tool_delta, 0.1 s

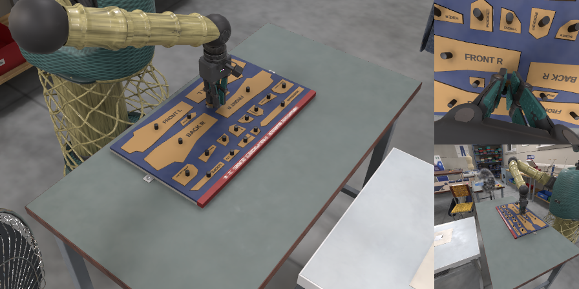R -11 955 1153, 0 100 0, -74 0 -68, 11. Base. Camera 996, 0 71 71, 100 1 0

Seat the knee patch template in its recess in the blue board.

R500500503500500500489 B500500500
